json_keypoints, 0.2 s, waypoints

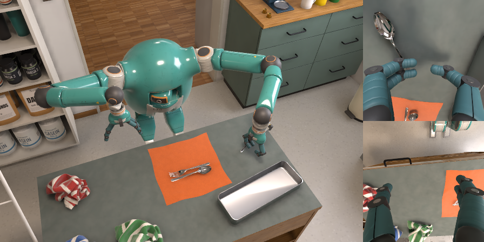R 359 -252 1006, 0 0 -100, 0 100 0, 126, tips 0 -75 146, 12 74 147, -12 74 147. L 548 300 893, 0 0 -100, 98 19 0, 24, tips 0 22 130, 12 -20 131, -12 -20 131. Base. Camera 1274 -280 2101, -62 20 -76, 32 95 -1
{"right": {"points": [359.2, -252.3, 1125.8, 359.5, -325.3, 1005.8, 359.4, -179.2, 1005.7], "thumb": [0.0, -74.9, 145.6], "index": [11.5, 73.6, 146.7], "middle": [-11.5, 73.6, 146.7]}, "left": {"points": [548.7, 299.8, 1012.6, 569.9, 304.5, 892.6, 526.5, 296.2, 892.7], "thumb": [0.0, 21.6, 129.6], "index": [11.5, -19.8, 130.6], "middle": [-11.5, -19.7, 131.1]}, "base": [0.0, 0.0, 0.000]}

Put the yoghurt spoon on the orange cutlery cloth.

{"left": {"points": [522.1, 290.2, 1009.7, 541.9, 298.9, 889.6, 501.3, 280.9, 889.9], "index": [11.5, -19.9, 130.5], "middle": [-11.5, -20.8, 131.1]}, "base": [0.1, -0.4, 0.000]}
